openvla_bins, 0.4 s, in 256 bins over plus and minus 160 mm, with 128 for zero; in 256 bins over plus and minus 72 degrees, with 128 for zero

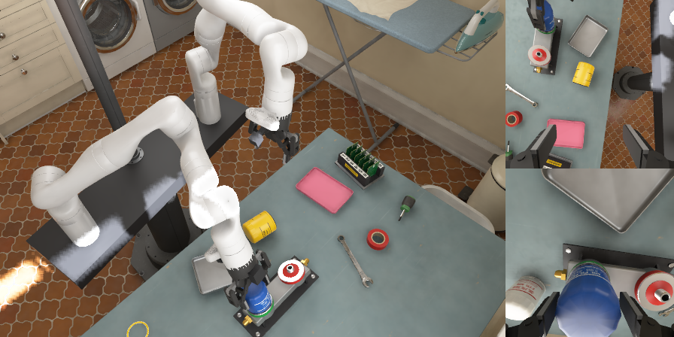R 5 315 1058, 28 76 59, 61 -62 50, 79. L 52 -46 1121, -5 70 71, -79 -46 40, 85. Camera 1960, -4 -60 -80

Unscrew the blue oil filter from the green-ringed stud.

128 128 128 128 128 128 115 128 128 128 128 128 128 255
